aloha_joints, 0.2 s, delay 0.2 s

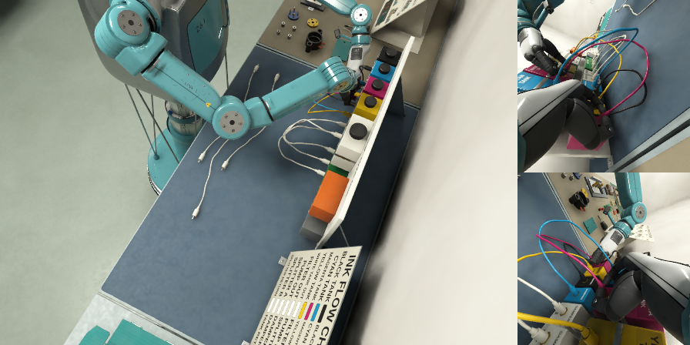R joints 56 5 -49 72 50 -63 -50, 571 40 143, 42 -2 -91, 5 100 0, 1, tips 20 35 106, 19 56 107, 7 45 62. L joints 44 27 -38 61 90 -56 -97, 578 169 46, 41 -18 -89, -1 98 -20, 0, tips 17 -35 106, 19 -56 109, 7 -45 63. Torso joints 393. Base. Camera 513 -740 1088, -11 42 -90, 93 36 6
[0.767, 0.472, -0.664, 1.072, 1.576, -0.980, -1.693, 0.00, 0.017, -0.035, 0.106, 0.019, -0.056, 0.109, 0.007, -0.045, 0.063, 0.980, 0.088, -0.862, 1.265, 0.877, -1.100, -0.879, 0.01, 0.020, 0.035, 0.106, 0.019, 0.056, 0.107, 0.007, 0.045, 0.062, 0.393, 0.000, 0.000, 0.000]

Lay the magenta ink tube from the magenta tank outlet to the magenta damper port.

[0.788, 0.460, -0.666, 1.041, 1.577, -0.990, -1.699, 0.00, 0.020, -0.055, 0.094, 0.023, -0.037, 0.095, 0.007, -0.045, 0.063, 0.989, 0.087, -0.855, 1.239, 0.890, -1.095, -0.900, 0.00, 0.020, 0.053, 0.096, 0.023, 0.039, 0.095, 0.007, 0.045, 0.062, 0.393, 0.000, 0.000, 0.000]
